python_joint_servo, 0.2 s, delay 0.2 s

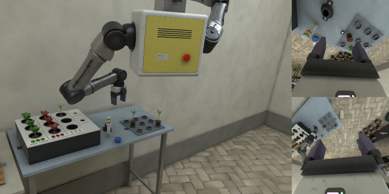R joints 131 37 -112 83 121 -98 41, 545 -248 704, 0 0 -100, 0 -100 0, 94. L joints 19 34 -52 121 36 -102 99, 343 147 192, 1 -1 -100, 62 -78 2, 74. Torso joints 560. Base. Camera -1007 407 706, 90 -29 -33, -29 -96 7
right.servo_j([2.281, 0.653, -1.959, 1.445, 2.104, -1.716, 0.720])
right.gripper.move(0.094)
left.servo_j([0.338, 0.587, -0.911, 2.109, 0.636, -1.778, 1.731])
left.gripper.move(0.074)
torso.move(0.560)
base.move(0.000, 0.000, 0.000)

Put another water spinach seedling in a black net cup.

left.servo_j([0.374, 0.382, -1.022, 2.000, 0.538, -1.831, 1.759])
